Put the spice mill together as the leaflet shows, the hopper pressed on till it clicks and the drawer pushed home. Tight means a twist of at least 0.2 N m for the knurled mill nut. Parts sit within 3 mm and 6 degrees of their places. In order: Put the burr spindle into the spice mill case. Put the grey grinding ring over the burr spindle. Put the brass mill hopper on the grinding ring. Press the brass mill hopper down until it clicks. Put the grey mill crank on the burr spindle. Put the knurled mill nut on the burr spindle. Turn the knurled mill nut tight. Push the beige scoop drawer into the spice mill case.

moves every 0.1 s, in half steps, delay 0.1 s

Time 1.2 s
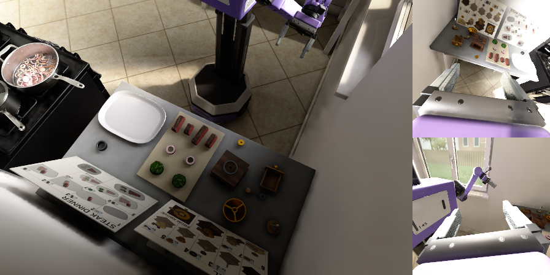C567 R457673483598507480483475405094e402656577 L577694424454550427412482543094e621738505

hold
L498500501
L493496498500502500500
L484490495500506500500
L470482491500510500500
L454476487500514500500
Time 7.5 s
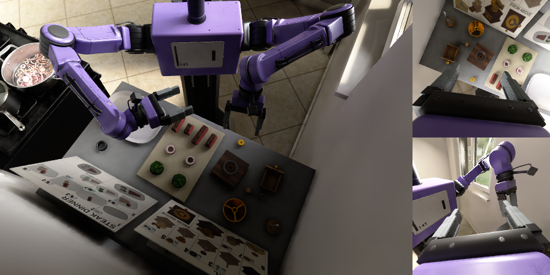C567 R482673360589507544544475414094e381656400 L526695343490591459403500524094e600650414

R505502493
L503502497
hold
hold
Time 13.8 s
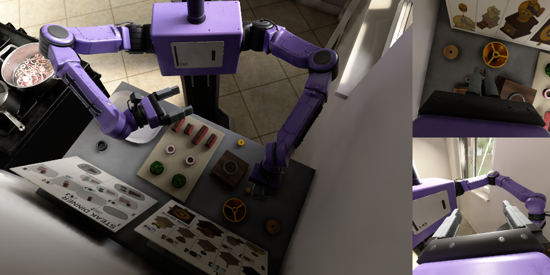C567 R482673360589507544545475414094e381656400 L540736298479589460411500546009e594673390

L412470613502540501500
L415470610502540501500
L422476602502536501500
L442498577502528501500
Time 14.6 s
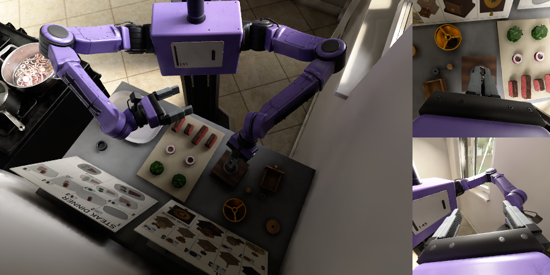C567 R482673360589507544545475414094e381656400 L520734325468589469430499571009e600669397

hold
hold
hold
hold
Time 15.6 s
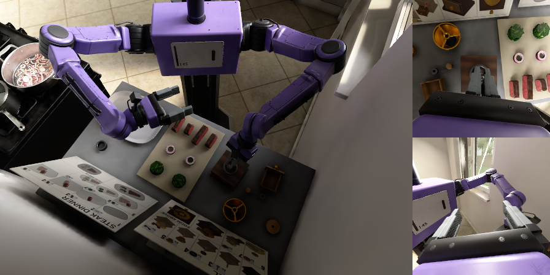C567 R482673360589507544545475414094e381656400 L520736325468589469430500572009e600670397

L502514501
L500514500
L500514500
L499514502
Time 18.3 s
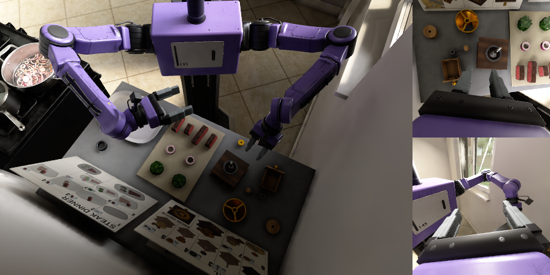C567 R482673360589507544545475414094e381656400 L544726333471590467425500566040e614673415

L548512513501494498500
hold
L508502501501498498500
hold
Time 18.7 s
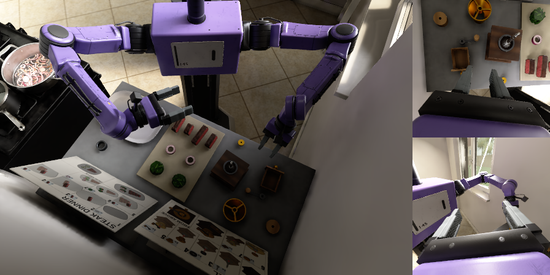C567 R482673360589507544545475414094e381656400 L554729336473590467422500563040e618678422

hold
L500500500
R499502502
R494510504494498500500
R486524510482494502500
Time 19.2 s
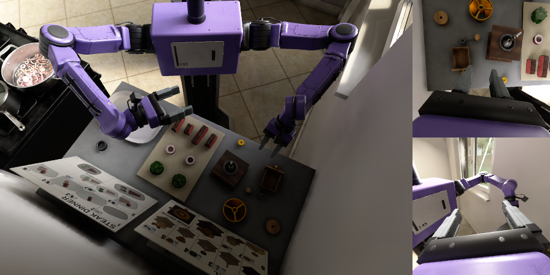C567 R482673360589507544545475414094e381656400 L554729336474591467422500563040e618678422

R472544518467488503500e487510506
R458566527452480504500e479518510
R443588534438472505500e472524513
R428608540427464507500e466528517
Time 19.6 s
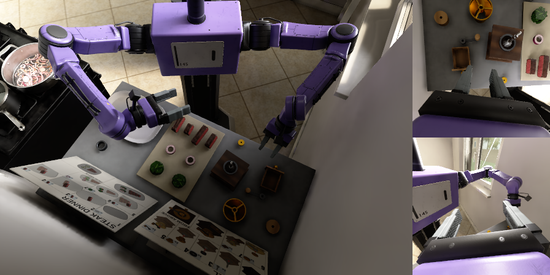C567 R478679362587515547550463421094e379657401 L554729336474591467422500563040e618678422

R411626540416454508500e463532520
R395642536410444508500e459538524
R378652530405432510500e458542527
R362656522402422511500e459546532
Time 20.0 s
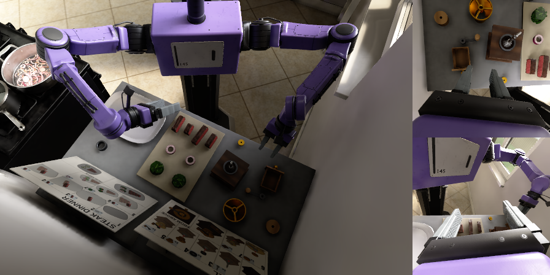C567 R465699369574541553566438457094e373663404 L554729336474591467422500563040e618677422

R349656511403412516500e459546536
R338648500408404519500e460550539
R334636488415398524500e462552539
R332620477425394530500e463552542
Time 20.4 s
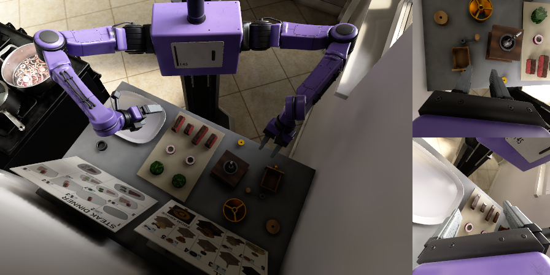C567 R442724372545575549574438527094e366671410 L554729336474591467422500563040e618678422

R336602466434394535500
R342580459443398539500
R354558457454404543500
R366538458463414544500
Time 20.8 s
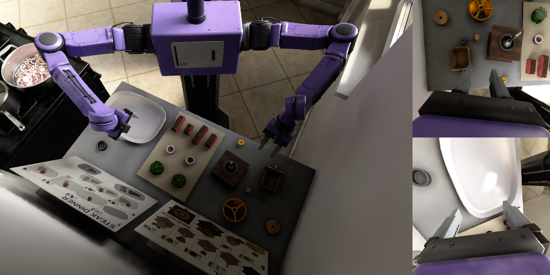C567 R415743368506595529547471583094e360680417 L554729336474591467422500563040e618677422

R382522461471424545500
R400510465478436543500
R419502470484446539500
R439496475488460532500
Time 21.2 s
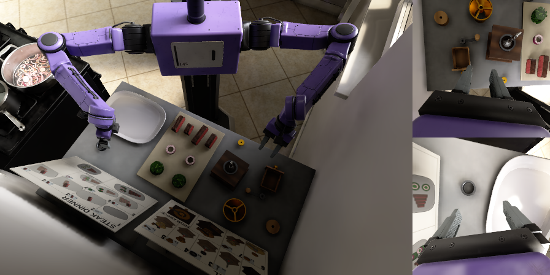C567 R394748361475597507508495600094e357687424 L554729336474591467422500563040e618677422

R457496482494472523500
R474496490496484516500
hold
hold
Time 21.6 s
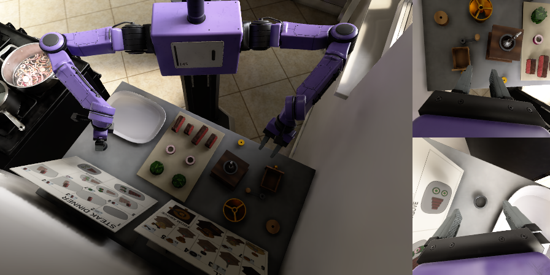C567 R386747358460592496489500599094e357690426 L554729336474591467422500563040e618677422

hold
R500500500500500500470
hold
hold
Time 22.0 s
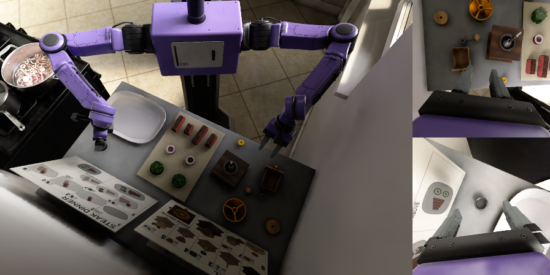C567 R385747358459591495488500599092e357690427 L554729336474591467422500563040e618677422

hold
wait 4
R498520499
R497542497
R491558497
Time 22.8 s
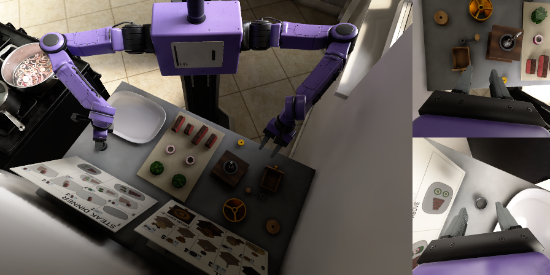C567 R385748358459591495488500599064e357690427 L554729336474591467422500563040e618677422

R485560495
R481554495
R480550497
R484540498
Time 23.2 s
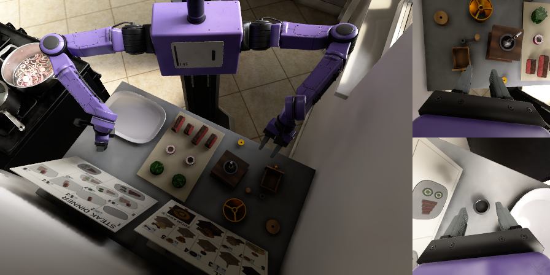C567 R383757357459591496488500599064e357691426 L554729336474591467422500563040e618677422

R485530499
R492518499
hold
hold
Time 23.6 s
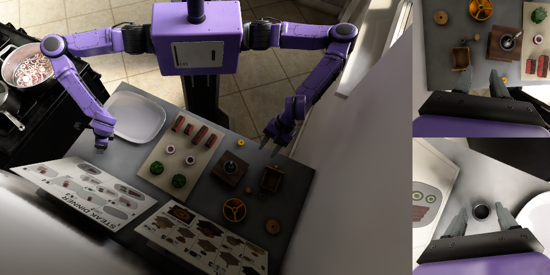C567 R381763357459591495488500599064e357691426 L554729336474591467422500563040e618677422

hold
R500500500500500500460
R500500500500500500460
R500500500500500500460
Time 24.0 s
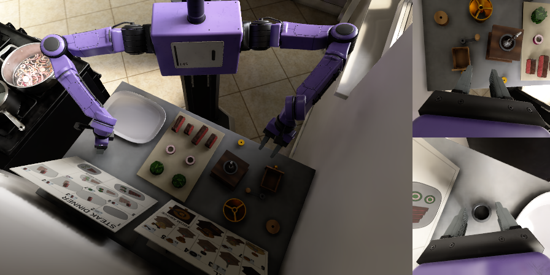C567 R381764357459591495488500599050e357692426 L554729336474591467422500563040e618677422

R500500500500500500490
R500500500500500500490
R500500500500500500490
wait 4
R516478497500492500500
R537456492500484500500
R575444483500470500500
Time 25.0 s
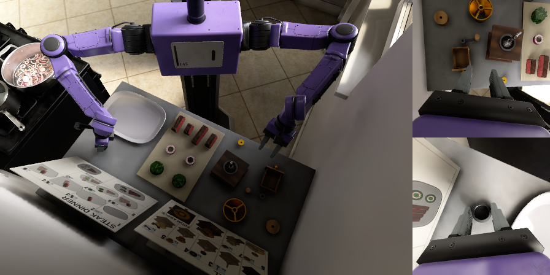C567 R382762357459591494486500599043e357692426 L554729336474591467422500563040e618677422

R604448476500458500500
R625454471500448500500e531440426
R635458468500444500500e540440421
R637460469501444498500
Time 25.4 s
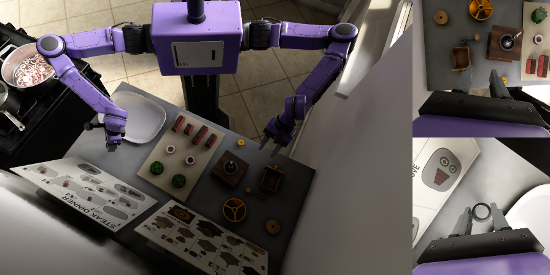C567 R398754352461591485464500593043e359684418 L554729336474591467422500563040e618677422

R637460469501444498500
R639460470501444498500
R639460470499444497500e565454428
R641460471499442497500e565462434
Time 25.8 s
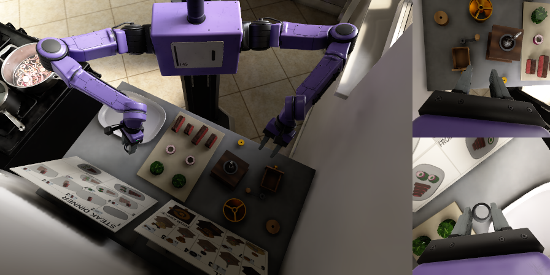C567 R420747347468591474436499577043e368674404 L554729336474591467422501563040e618678422

R641460471499442497500e568470437
R641460471499442497500e571472441
R641460471501444498500e572478443
R641458471501444498500e573484446
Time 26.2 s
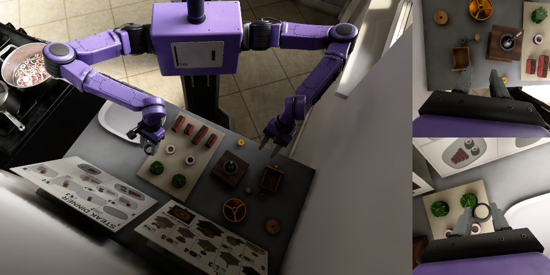C567 R443741342478591465415500553043e379667393 L554729336474591467422500563040e618678422

R641458471499444497500e574490450
R640458472499444497500e575494453
R640458472499442497500e575498457
R640458472498442499500e577504458
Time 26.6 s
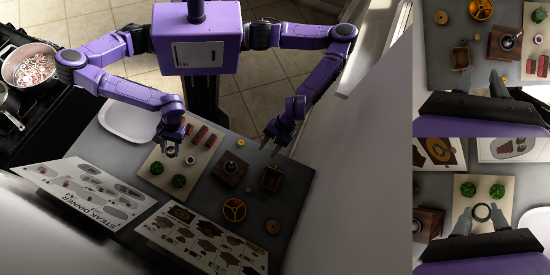C567 R466734337490591460403499524043e392665384 L554729336474591467422500563040e618677422

R642458473499442497500e580508461
R642458473499444497500e581514464
R641458475499444497500e584516467
R639458474499444497500e586520470
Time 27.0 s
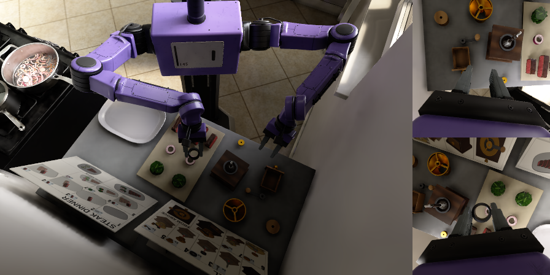C567 R489727333503591460400500492043e405665378 L554729336474591467422500563040e618677422

R639458474499444497500e591524474
R637458474499444497500e593526479
R630464477499446497500e592530482
R598490483499460497500
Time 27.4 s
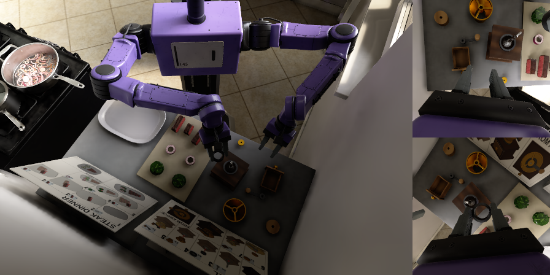C567 R512721328516592463408500461043e421669373 L554729336474591467422500563040e618678422

R562516488499474497500
R528524493
hold
hold
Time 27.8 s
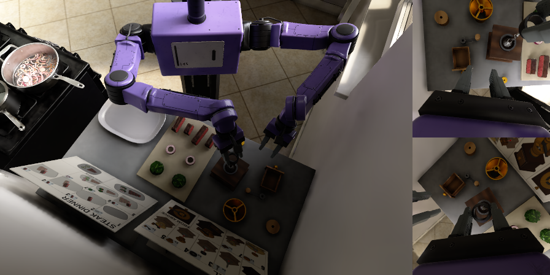C567 R523722326522591466415500447043e430673371 L555729336474591467422500563040e618677422

R498500499498500499500
hold
hold
hold
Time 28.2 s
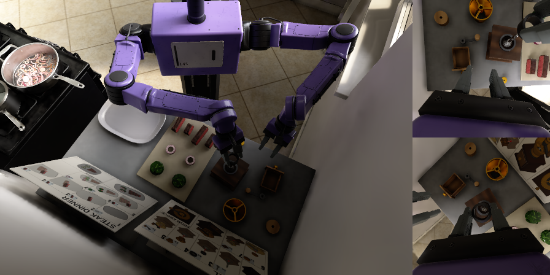C567 R523723326522591465415500447043e430674371 L554729336474591467422500563040e618677422

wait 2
R499522497
R499546496
R499568496e501532492
R499574497e503536491
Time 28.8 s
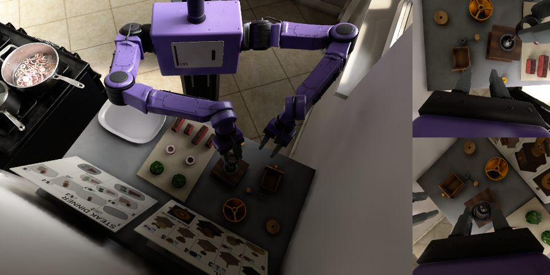C567 R522725326522591465415500447043e430675370 L554729336474591467422500563040e618677422

R500576500500502500500e505538491
R499572502e503536492
R499562502500500500500
R499548502
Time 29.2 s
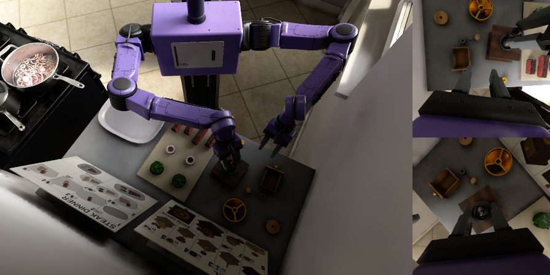C567 R522738325522591465415500448043e430681369 L554729336474591467422500563040e618678422

R499536502
R500526500
R500514500
R500506500
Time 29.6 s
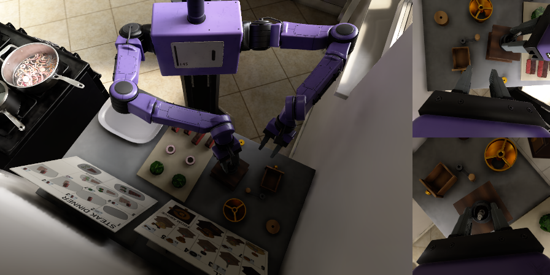C567 R522745326522591465415500448043e431684369 L554729336474591467422500563040e618677422

hold
hold
R499500502500500500521
hold
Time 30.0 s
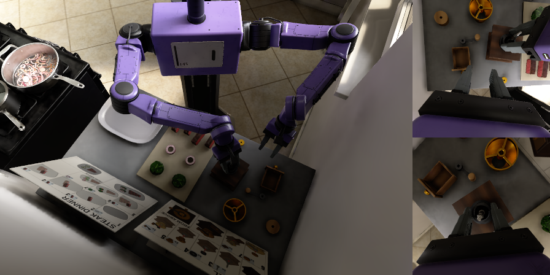C567 R522746326522591465415500448043e431684368 L554729336474591467422500563040e618677422

hold
hold
hold
hold
R490470511 L486504480500496500540
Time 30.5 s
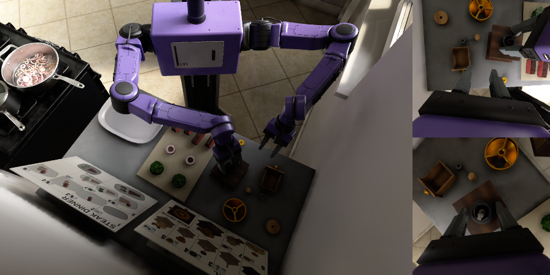C567 R522746326522591465415500448064e431684368 L554729336474591467422500563040e618677422

R475442521e471468504 L470508455500492500540
R445420529502500501500e442454508 L449514424500486500533
R415422529e416454514 L435520404499480502500
R387440523505500504500e395466519 L425522392497478501500
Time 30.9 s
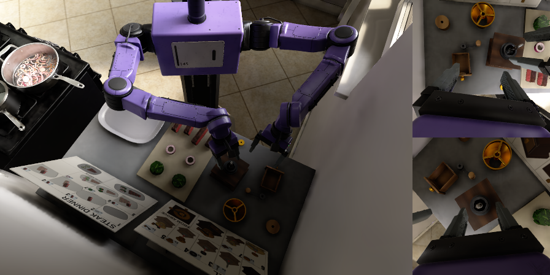C567 R518737329522591465415500448064e426680369 L550730328475591466419500559094e615674415

R371462515507500505500e385482524 L422524386497476501500
R362478509507500505500e380494531 L423524385497476501500
R359486506507500505500e382500538 L423524385497476501500
R362490505507500505500e385502545 L425530390497478501500
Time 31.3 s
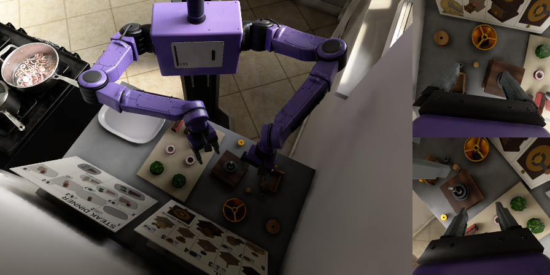C567 R497730332520592467415500448064e408676373 L537734310480591463412500547094e601670398

R368492505507500505500e397506548 L431536398497480501500
R392494505507500505500e418508543 L450550426497486501500
R420496505 L472556454
R454498502 L490544479
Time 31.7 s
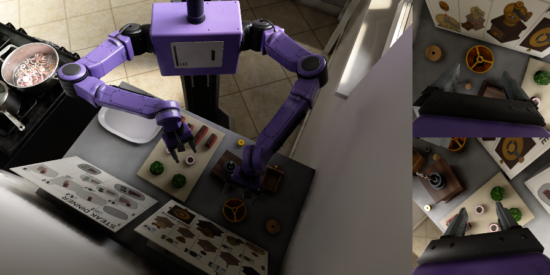C567 R477729333519594470415500447064e390677381 L526741294483591461408500538094e585673384

hold
L501508498
hold
hold
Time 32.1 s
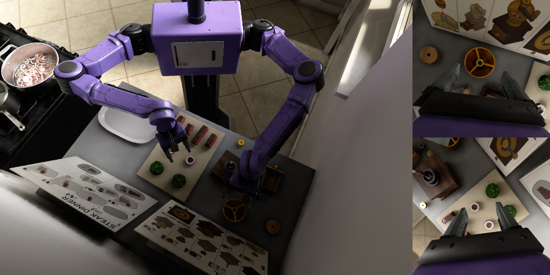C567 R473729333518594471415500447064e386677383 L526745293483590460407499537094e582676381

hold
hold
hold
L500520487498498499500
L499540474
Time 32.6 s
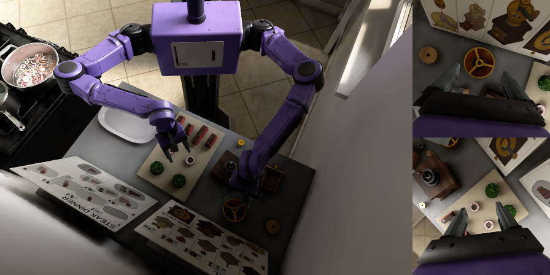C567 R473729333518594471415500448064e386677383 L526745293483590460407500537094e582676381

L495558466
R498500499 L493560468
L493550474
L494536483
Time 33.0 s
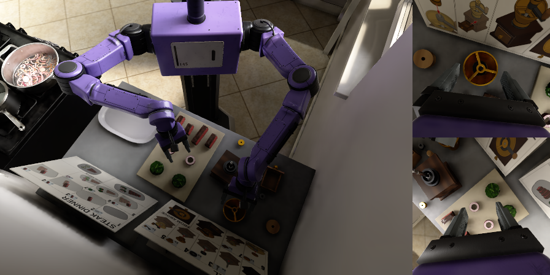C567 R473729333518594471415500448064e386677383 L525753288484590459407500537094e578681378

L497520490
hold
hold
hold
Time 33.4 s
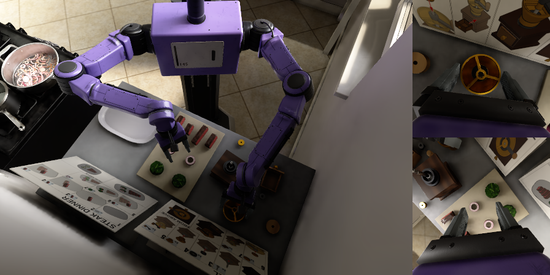C567 R473729333518594471415500448064e386677383 L524758286484590459407500537094e576684377

L500500500500500500460
L499500502500500500460
L499500502500500500460
L500500500500500500490
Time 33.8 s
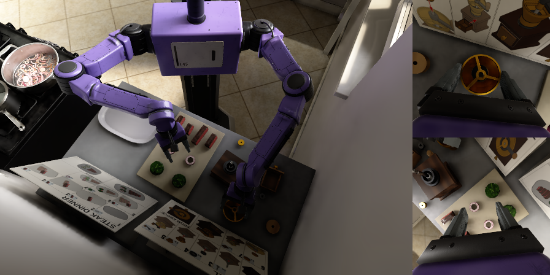C567 R473729333518594471415500448064e386677383 L524758286484590459407500537087e576684377

L500500500500500500490
L500500500500500500490
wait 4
L500472500
L500444500
L500406500
L501386504
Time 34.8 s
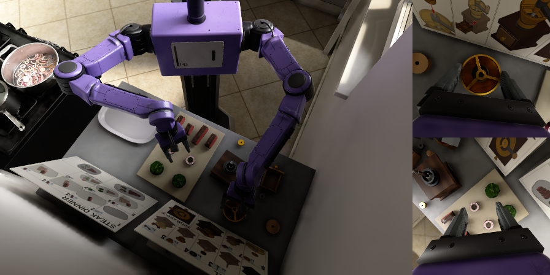C567 R473729333518594471415500448064e386677383 L524755286484590459407500537087e576683377

L501374515
L502374529
L503388555500504500500
L505404579500508500500
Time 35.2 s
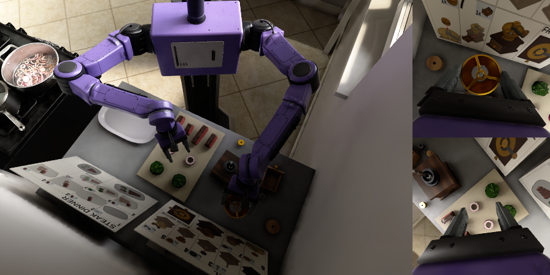C567 R473729333518594471415500448064e386677383 L525735287484590459407500537087e578673380

L507424603500510500500
L507436613502512501500e566450569
L507444622502512501500e565458573
L506448624503512499500
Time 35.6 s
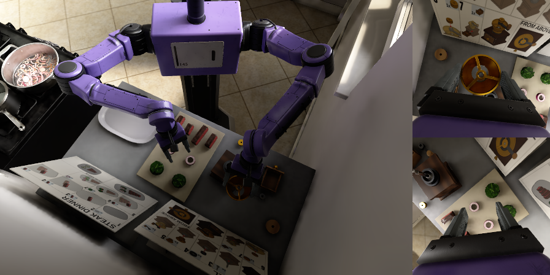C567 R473729333518594471415500447064e386677383 L526721302482589459409500541087e588664389

L506450624503510499500
L507454622503510499500
L507470615502510501500
L505494602502510501500
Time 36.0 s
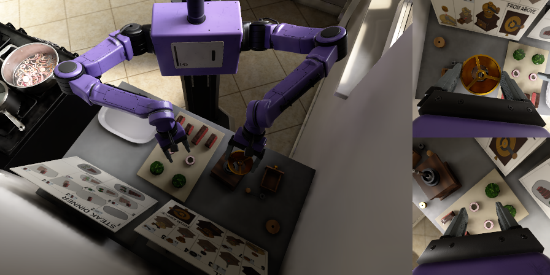C567 R473729333518594471415500447064e386677383 L527713322480590460411501546087e598659402

L504524570
L501544537
L500540511
L499524502
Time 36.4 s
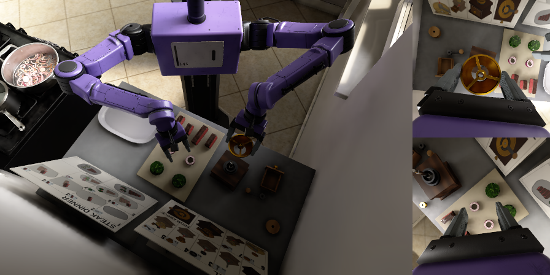C567 R473729333518594471415500447064e386677383 L528714335478590462414500550087e605661409

hold
hold
hold
hold
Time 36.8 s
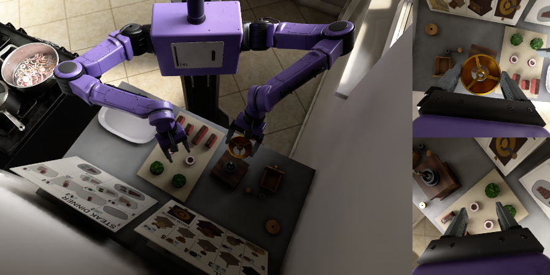C567 R473729333518594471415500448064e386677383 L528717335478590462414500550087e605662408

hold
L484504479
L470508459
L459522449498498499500
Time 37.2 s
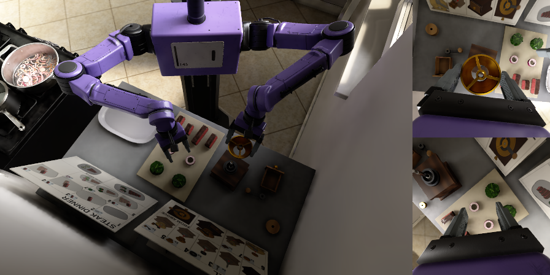C567 R473729333518594471415500448064e386677383 L528717335478590462414500550087e605662408

L460536451
L474554467
L489566483
L499572496
